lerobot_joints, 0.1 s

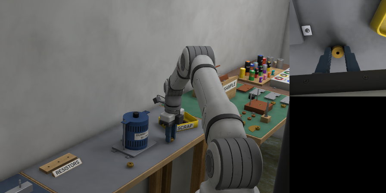R joints 56 66 63 0 51 -44, 446 -577 817, 0 0 -100, -20 -98 0, 25. Torso joints 541. Camera -109 852 1603, 40 -84 -37, -90 -44 4
{"j1.pos": 56.2, "j2.pos": 65.7, "j3.pos": 62.7, "j4.pos": -0.2, "j5.pos": 51.4, "j6.pos": -44.3, "grip.pos": 23, "t1.pos": 541.2}

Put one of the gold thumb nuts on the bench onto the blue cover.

{"j1.pos": 56.2, "j2.pos": 65.8, "j3.pos": 62.7, "j4.pos": -0.3, "j5.pos": 51.5, "j6.pos": -44.3, "grip.pos": 12, "t1.pos": 541.2}
